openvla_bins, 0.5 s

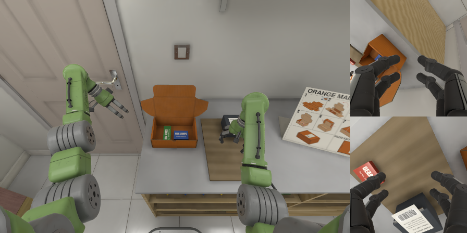R 273 124 695, 0 67 75, -85 -40 35, 79, tips 19 -48 147, 18 48 147, -18 48 147, -18 -48 147. L -274 -21 768, 50 58 64, -61 -29 74, 30, tips 19 23 146, 18 -23 147, -18 -24 147, -18 23 147. Base. Head 0 48. Camera 1570, 0 -67 -75

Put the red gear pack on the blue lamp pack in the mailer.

189 150 109 128 83 78 161 128 128 128 128 128 128 128 128 128 128 128 128 128 128 128 128 128 128 61 128 128 128 128 128 128 128 128 128 128 128 128 128 128 128 128 128
